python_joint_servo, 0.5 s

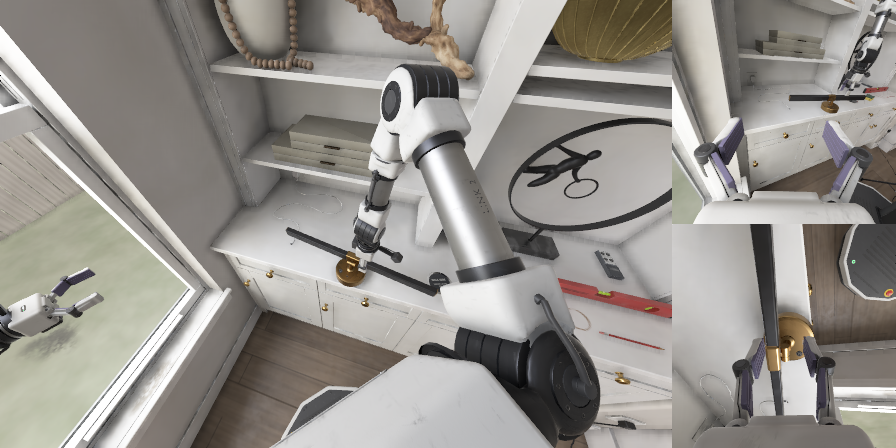R joints 122 12 123 -126 -16 80, 450 -324 144, 10 -13 -99, -58 80 -16, 50. L joints 102 37 63 70 -91 42, 637 369 290, 34 -94 -7, -93 -34 9, 96. Torso joints 843. Camera 127 -35 804, 59 -31 -74, -46 -89 0
right.servo_j([2.124, 0.213, 2.151, -2.200, -0.271, 1.393])
right.gripper.move(0.050)
left.servo_j([1.785, 0.640, 1.105, 1.228, -1.583, 0.727])
left.gripper.move(0.096)
torso.move(0.843)

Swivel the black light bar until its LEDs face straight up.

right.servo_j([1.991, 0.269, 2.019, -2.244, -0.268, 1.373])
left.servo_j([1.784, 0.640, 1.104, 1.229, -1.584, 0.727])
